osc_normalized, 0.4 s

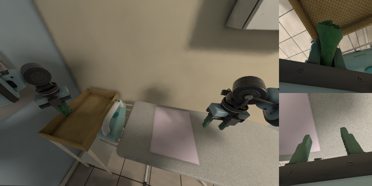R 400 -327 1003, 0 1 -100, -11 -99 -1, 60. L 453 390 1016, -1 0 -100, 64 -77 -1, 17. Base. Head 2 40. Camera 162 2 1391, 76 2 -65, 3 -100 0

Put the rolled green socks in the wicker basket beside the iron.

[0.000, 0.000, 0.000, 0.000, 0.000, 0.000, -0.10, 0.052, 0.105, -0.431, -0.002, 0.002, 0.594, 0.74, 0.000, 0.000, 0.000, 0.000, 0.000]
